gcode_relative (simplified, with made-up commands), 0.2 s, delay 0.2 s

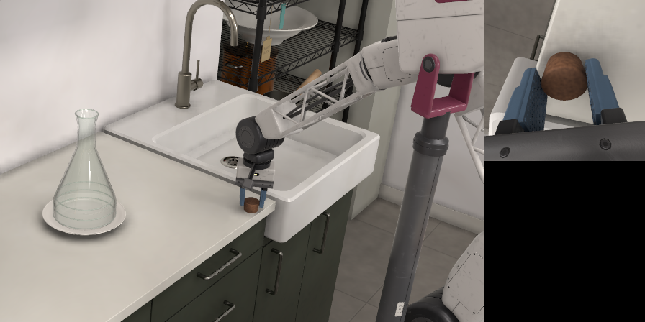R 550 306 932, 0 0 -100, 24 97 0, 39. Camera -1200 816 1933, 87 -23 -44, -21 -97 10

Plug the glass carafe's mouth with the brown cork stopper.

G91 G1 X-0.3 Y2.5 Z17.3 A0.0 B0.0 C0.0 S29.6
